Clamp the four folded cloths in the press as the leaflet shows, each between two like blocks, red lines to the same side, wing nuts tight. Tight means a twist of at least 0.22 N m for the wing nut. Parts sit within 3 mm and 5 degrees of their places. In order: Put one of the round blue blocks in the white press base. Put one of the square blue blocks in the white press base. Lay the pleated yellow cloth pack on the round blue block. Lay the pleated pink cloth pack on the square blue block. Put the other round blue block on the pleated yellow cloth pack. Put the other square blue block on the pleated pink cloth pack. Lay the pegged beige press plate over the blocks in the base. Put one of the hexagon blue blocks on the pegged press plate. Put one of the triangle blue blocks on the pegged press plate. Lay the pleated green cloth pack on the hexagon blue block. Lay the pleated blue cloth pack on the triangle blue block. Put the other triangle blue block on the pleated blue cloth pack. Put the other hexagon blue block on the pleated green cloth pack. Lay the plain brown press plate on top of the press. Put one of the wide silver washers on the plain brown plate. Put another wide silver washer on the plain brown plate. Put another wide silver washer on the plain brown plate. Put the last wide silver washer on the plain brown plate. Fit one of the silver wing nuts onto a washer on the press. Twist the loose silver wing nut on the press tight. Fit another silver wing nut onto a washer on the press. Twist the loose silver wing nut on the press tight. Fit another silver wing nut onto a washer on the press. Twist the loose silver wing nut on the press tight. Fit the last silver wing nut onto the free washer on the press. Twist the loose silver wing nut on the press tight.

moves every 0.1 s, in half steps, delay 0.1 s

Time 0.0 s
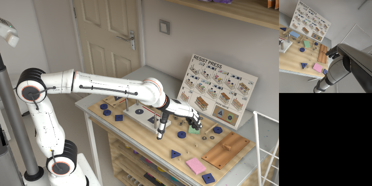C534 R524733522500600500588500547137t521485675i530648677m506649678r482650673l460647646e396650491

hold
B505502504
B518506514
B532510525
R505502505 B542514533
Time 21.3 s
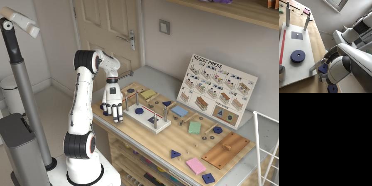C534 R452789622500600500503500400049t521531676i534603678m508600678r486557593l470556585e430671568

Rt500505499i499495499m500499499r500500499l500500499
Rt501509498i499496499m500497498r500500496l500500496
Rt501512498i499495499m500494498l501501496
Rr500500496l501501496
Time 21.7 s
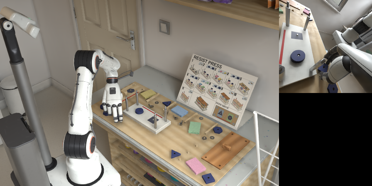C534 R453789622500600500503500400040t522537676i533598678m509598677r486557590l470556581e430671568

Ri500494499m500493499r500500496l501501496
Rt500511498i500493499r500501496
Rm499492498r500501496l501501497
Rr500501496l500501497
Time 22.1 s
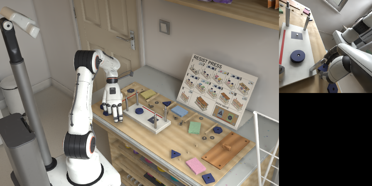C534 R452789622500600500503500400039t522537676i534598678m509597678r486558586l470557578e430671568

R500490500500496500500
R500470498500490500500m500493498r500501496l500501497
R499440496500480500500
R499412496500470500500
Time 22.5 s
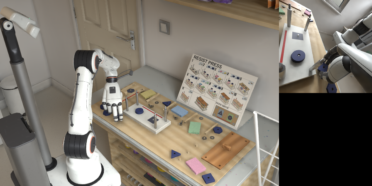C534 R452785622500600500508500400039t521536676i534597678m509596678r486559581l469558574e428668565

R509402494500464500500t501513497i499495499r499502498l500501499
R529404489500460500500
R556424482498460498500
R583458475498460498500
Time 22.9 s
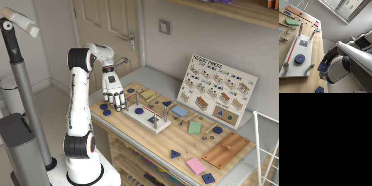C534 R457765621499600501536501407039t521536676i534597678m509596678r486560579l469560572e426660553

R601484472498460498500
R606494469500460498500
R608498469500466498500
R608498469499474496500
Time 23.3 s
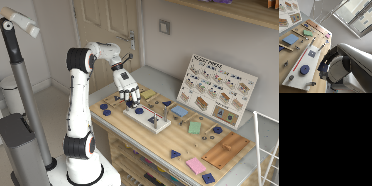C534 R478761615499600500562501421039t522536676i533597678m509596678r486560579l469560572e429657545

R600512470499484496500
R591534474
R570556480
R536568488
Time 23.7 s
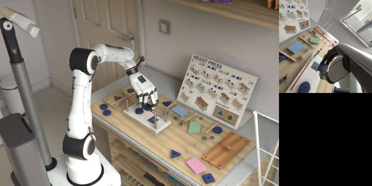C534 R500768609499600499569500428039t522536676i533597678m509596678r486560579l469560572e435658546

R511562492
R501546496
R499526496
hold
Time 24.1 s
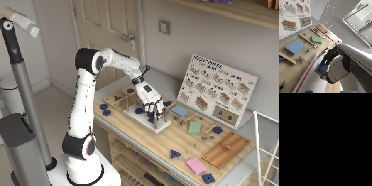C534 R501779609500600499569499428039t522536676i533597678m509596678r486560579l469560572e437660550

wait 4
Rt500512497i500495499r500501500
hold
hold
R500500498
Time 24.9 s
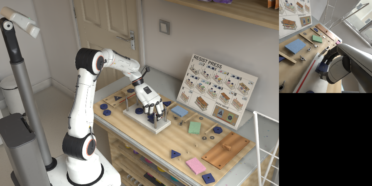C534 R501779608500600499569499428039t521536676i534597678m509596678r486561580l469560572e437660550

R500506500502498500500
R500510500
R500510498500498500500
R499508496
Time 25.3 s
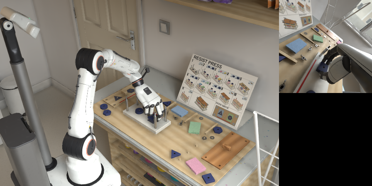C534 R501781609500600500570500428039t521536676i534597678m509596678r486561580l469560572e438661550

R499508496
R499510496
R500510498
R500506498
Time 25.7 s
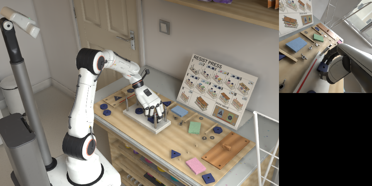C534 R501783609500600500570500428039t521536676i534597678m509596678r486561580l469560572e438661551

R500498498
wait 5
Rt500511498i500496499
Rt500505499i500498500m500497499
R500496498t500499500i500501500m500501500
Rt500499500
Rt500499500i500502500m500502500
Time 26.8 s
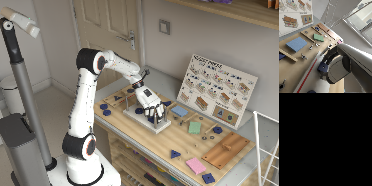C534 R501783609500600500570500429042t521535676i534598678m509598678r486561580l469560572e438661551

R499494496t500498500i500502500m500502500
R499478496t500496500i500504500m500504500
R500456498t500490500i500509500m500509500r500497504l501497504
R502426498t500486500i500514500m500514500r500497509l500498504
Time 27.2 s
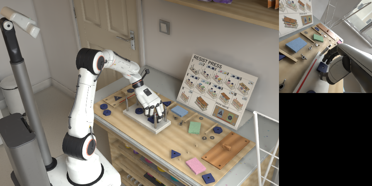C534 R501780609501600500570500429049t521532676i534601678m509601678r486561580l469560573e437660549

R500404500t500483500i500516500m500517500r500497509l501497507
R499392508t500486500i500513500m500513500r500499503
R496394525500496500500r500500503l500500502
R494422558500482502500m500503500r500500503l500500502
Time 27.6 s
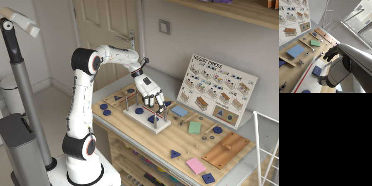C534 R501756612501600501571500429087t521512676i534621678m509621678r486557588l469556580e433656542

R493458587498466500500l501500502
R493484601498452500500r500500503l501500502
R492494603500444500500r500500503l501500503
R492506603502442500500r500500502
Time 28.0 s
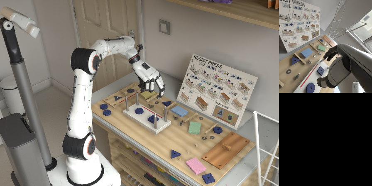C534 R500751632500600498590499456090t521511676i534621678m509622678r486557593l470556583e433659549

R491518601504442499500
R490536595504444501500
R491548589504444499500
R492558585506442499500
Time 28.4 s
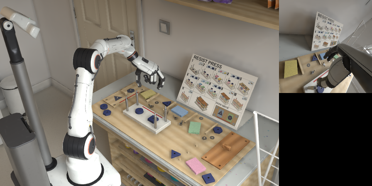C534 R498758653500600497600500497090t521511676i534621678m509622678r486557594l470556584e434663557

R492562581506442501500
R493562578506444501500
R493560574506448499500
R495556562506454499500
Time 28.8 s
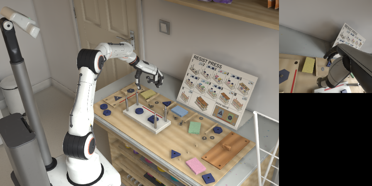C534 R497770669500600498594501534090t521511676i534621678m509622678r486557594l470556584e437669564

R496546547506464501500
R499536529506478501500
R500528512
R500516502
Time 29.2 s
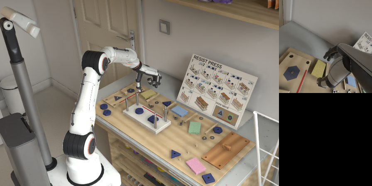C534 R496780678500600499584501554090t521511676i534621678m509622678r486557594l470556584e439673568

R500504498
hold
hold
hold
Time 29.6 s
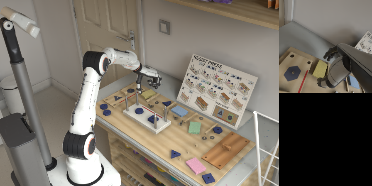C534 R496781679500600500584500554090t521511676i534621678m509622678r486557594l470556584e439673568

hold
hold
R499514496
R499532496
R499536496
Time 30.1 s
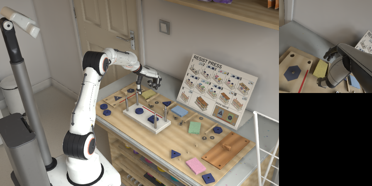C534 R496785678500600500584500554090t521511676i534621678m509622678r486557594l470556584e440674569

R500526498
R500512498
hold
hold
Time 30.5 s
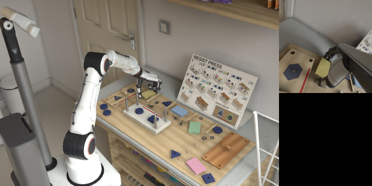C534 R496789678500600500584500554090t521511676i534621678m509622678r486557594l470556584e440675570

Rt501504500i500498500m500497500
Rt501506500i500496500m500495500
Rt500506500i500496500m500495500
Rt500505500i500495500m500495500
Rt500505501i499498500m500498500
Rt501519499i499492500m500492499r500500497l500500498
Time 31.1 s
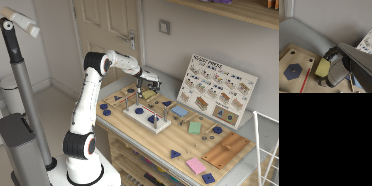C534 R496789678500600500584500554081t521515677i534617678m509617678r486557594l470556584e440675570

Rt502531496i498486499m500486497r500500496l500500496
Rt502535494i499483498m500484496r500500496l501501496
Ri499482498m500483496r500500496l501501496
Rt502530495i499484498m500484497r500500496l501501497
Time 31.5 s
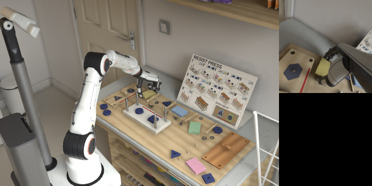C534 R496789678500600500584500554078t521518677i534617678m509617678r486557589l470557580e440675570

Rt502527496i499486499m499486498r500501496l500501497
Rt501525497i499487499m499487498r500501496l500501497
Rt501523497i499489499m499488498r500501496l500501497
R499496496t501521498m500489498r499501496l500501497
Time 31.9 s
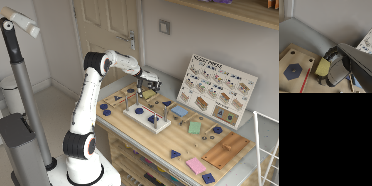C534 R496789678500600500584500554079t521517677i534617678m509617678r486558583l470558575e440675570

R499480496t501520498i499490499m500490498r499501497l500501497
R499458494r499501497
R495432485t501520498r500502498
R491418469
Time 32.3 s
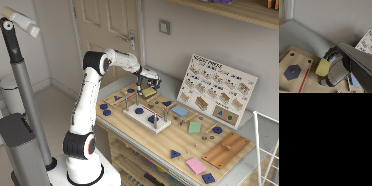C534 R496781677500600500584500554079t521517677i534617678m509617678r486559580l469559573e439671567

R487412451
R483416438
R482422430498498500500
R481424426498496500500
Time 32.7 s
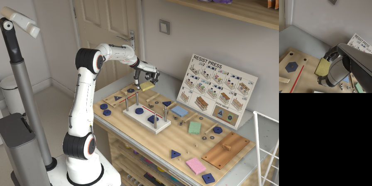C534 R492763665501600501584499554079t521517677i534617678m509617678r486560580l469559572e434660552

R478434421498494502500
R477446415496492503500
R475466405496490501500
R474486399498490500500
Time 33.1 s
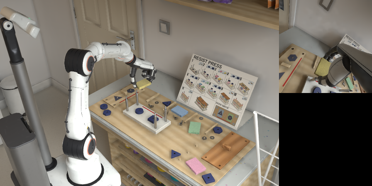C534 R487751647501600501581499559079t521517677i534617678m509617678r486560580l469559572e428652532

R475514403498490502500
R477540413496490503500
R485572440496490503500
R493588469498490500500
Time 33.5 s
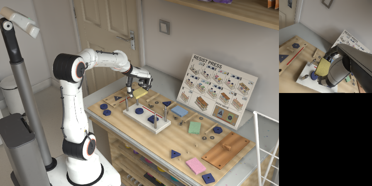C534 R482762630501600501575499566079t521517677i534617678m509617678r486560580l469559572e423650519

R498588488496492501500
R499574496
R500552498
R499532496
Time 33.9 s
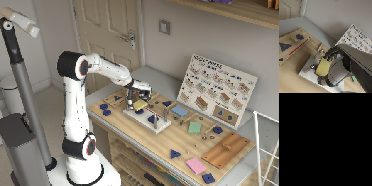C534 R482776629500600499573501568079t521517677i534617678m509617678r486560580l469559572e426651526

R500514498502500500500
hold
hold
hold
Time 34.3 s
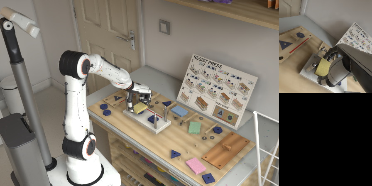C534 R482778629500600499573500568079t521517677i534617678m509617678r486560580l469559572e427651528

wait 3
R500500498
R501504496
R501508496502498500500
R502508498
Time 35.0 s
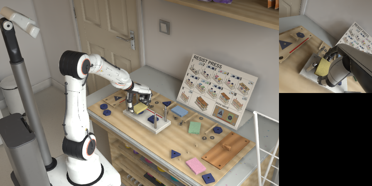C534 R482779629500600500573500569079t521517677i534617678m509617678r486560580l469559572e427652528

R500508498
R500508498
R500506498
R500498498
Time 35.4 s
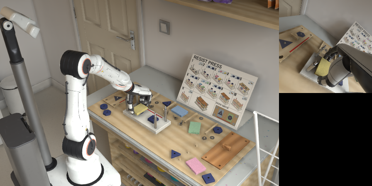C534 R482780629500600500573500569079t521517677i534617678m509617678r486560580l469559572e428652529

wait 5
Rt501516499i500492500m499492499
Rt500506500i500497500m500497500
Rt500499500i500501500m500501500
Rt500499500i500501500
R499498496t500499500i500502500m500502500
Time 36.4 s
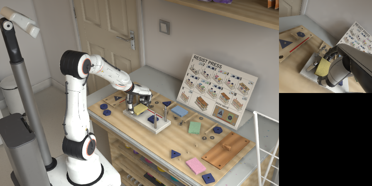C534 R482780629500600500573500569082t521515677i534618678m509618678r486560580l469559572e428652529

R499494496t500498500i500502500m500502500
R500484498t500495500i500505500m500505500r500499501l500499501
R502476500i500503500m500504500r500500505l501497504
R500474498t500498500m500501500r500499505l501497508
